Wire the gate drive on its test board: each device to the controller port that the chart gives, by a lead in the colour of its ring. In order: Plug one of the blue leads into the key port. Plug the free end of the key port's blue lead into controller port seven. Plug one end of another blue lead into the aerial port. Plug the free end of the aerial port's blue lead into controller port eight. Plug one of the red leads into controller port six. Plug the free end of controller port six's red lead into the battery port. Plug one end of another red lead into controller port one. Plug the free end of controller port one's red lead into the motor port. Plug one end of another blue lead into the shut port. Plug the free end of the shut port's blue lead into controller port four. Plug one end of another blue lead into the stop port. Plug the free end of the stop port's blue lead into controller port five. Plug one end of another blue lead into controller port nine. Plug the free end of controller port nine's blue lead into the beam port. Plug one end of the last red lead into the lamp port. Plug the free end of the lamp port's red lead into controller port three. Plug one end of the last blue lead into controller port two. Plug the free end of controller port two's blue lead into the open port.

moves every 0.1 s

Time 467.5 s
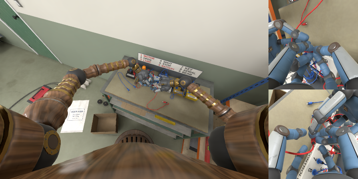C560 R543691370434568533545501589058t500461679i539500679m500539679r461500679e645633259 L537694373563571467423550461006t500511674i515503676m497486676r490501674e410618337 E500560

hold
R498499499
hold
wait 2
Ri489500501r511500501
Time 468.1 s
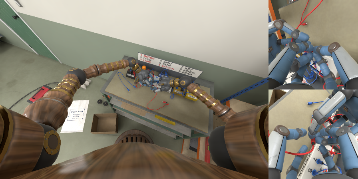C560 R543691370434568533545501589058t500461679i539500679m500539679r461500679e645634259 L537694373563571467423550461006t500511674i515503676m497486676r490501674e410618337 E500560

Lt500501501i494497497m503505497r501499499
Ri489500501r511500501
Ri489500500r511500500
Ri489500500r511500500
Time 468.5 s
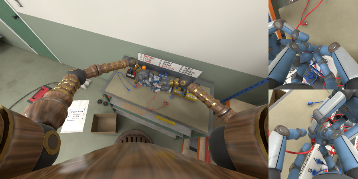C560 R543691370434568533545501589058t500461679i525500680m500539679r475500680e645634259 L537694373563571467423550461007t500512675i515503677m497486676r489501674e410618337 E500560

Ri489500499r511500499
Ri489500498r511500498
hold
Ri495500499r507500498 Lm503506497r503499499
